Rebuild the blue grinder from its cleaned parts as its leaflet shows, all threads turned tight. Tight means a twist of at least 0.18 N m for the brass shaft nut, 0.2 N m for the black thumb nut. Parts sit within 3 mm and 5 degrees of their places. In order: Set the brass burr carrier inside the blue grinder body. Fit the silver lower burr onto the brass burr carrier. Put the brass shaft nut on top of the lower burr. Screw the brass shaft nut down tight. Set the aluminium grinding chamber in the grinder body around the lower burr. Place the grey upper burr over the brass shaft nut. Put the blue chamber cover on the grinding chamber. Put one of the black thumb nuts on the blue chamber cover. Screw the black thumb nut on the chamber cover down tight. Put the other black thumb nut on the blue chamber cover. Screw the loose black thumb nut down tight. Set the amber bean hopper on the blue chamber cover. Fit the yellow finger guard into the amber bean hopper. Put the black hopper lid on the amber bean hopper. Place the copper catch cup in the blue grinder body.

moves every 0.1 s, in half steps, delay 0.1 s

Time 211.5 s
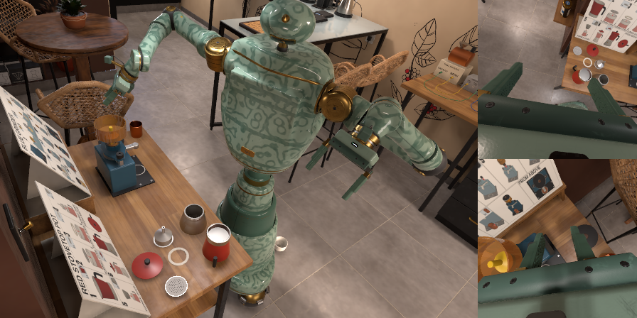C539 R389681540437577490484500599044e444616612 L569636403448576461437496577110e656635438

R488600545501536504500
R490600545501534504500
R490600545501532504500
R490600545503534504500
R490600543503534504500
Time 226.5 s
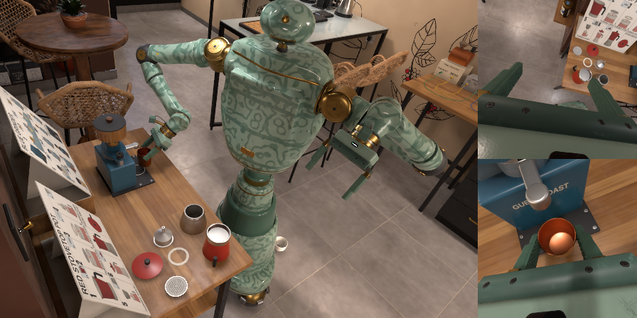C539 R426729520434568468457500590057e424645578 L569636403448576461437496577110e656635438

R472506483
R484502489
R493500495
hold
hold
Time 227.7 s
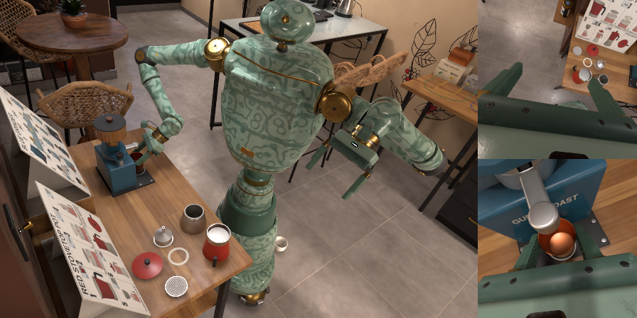C539 R420732515433567468457500590057e423646575 L569636403448576461437496577110e656635438

R500510502
hold
hold
hold
R502506502500500498514
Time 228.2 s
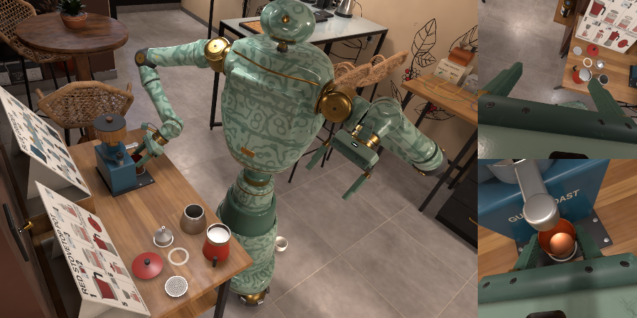C539 R420734515433567467457501590057e424647574 L569636403448576461437496577110e656635438

hold
hold
hold
R504494501
R511488504
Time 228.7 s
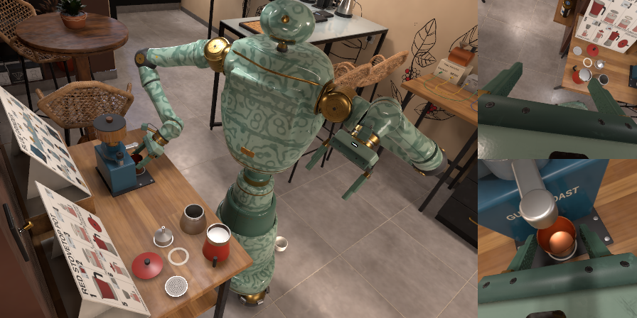C539 R420735515434567467457501590071e424647574 L569636403448576461437496577110e656635438

R520478510
R529468515
R537464513
R543464504502500500500
R546462487
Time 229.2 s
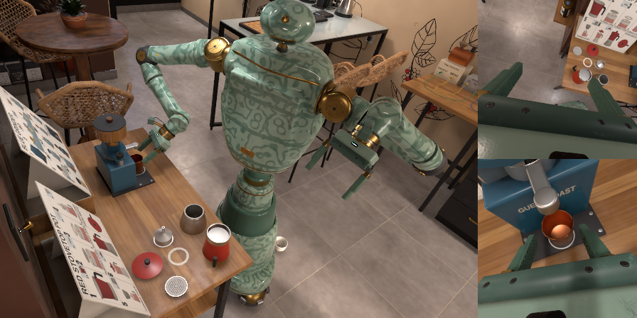C539 R427728518434567467457501590071e424646578 L569636403448576461437496577110e656635438

R549460470502500498500
R554460461501500496500
R553462459501500496500
R548466463502500498500
R537472471502500498500
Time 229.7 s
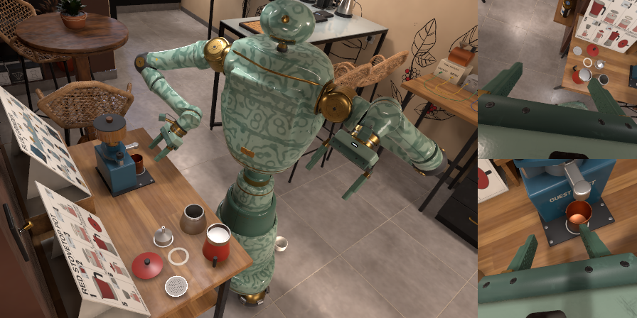C539 R441717510436570468457501590071e424651571 L569636403448576461437496577110e656635438

R523482481
R511494492
hold
R500500502
hold
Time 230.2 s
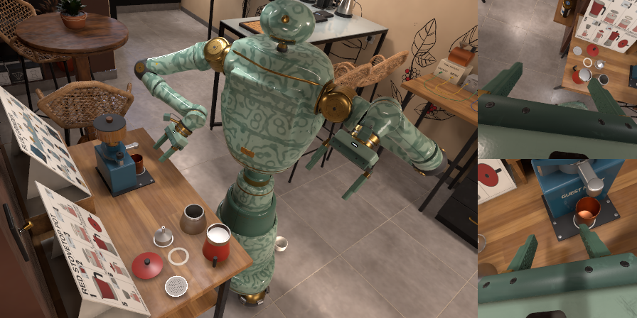C539 R445714507436570469457501590071e425655566 L569636403448576461437496577110e656635438

hold
hold
hold
hold
hold
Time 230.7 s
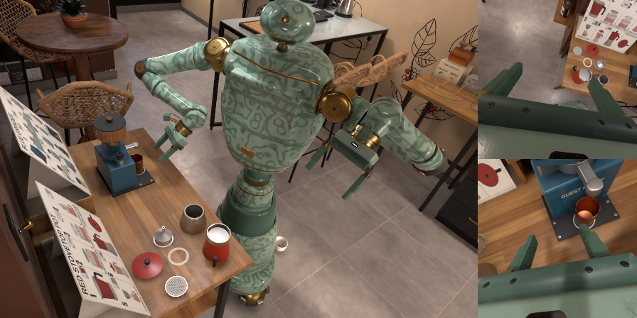C539 R445714507436570469457501590071e425655566 L569636403448576461437496577110e656635438

hold
hold
hold
hold
hold
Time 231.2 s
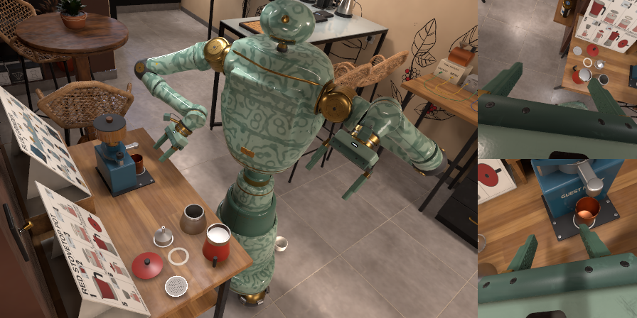C539 R445714507436570469457501590071e425655566 L569636403448576461437496577110e656635438

done
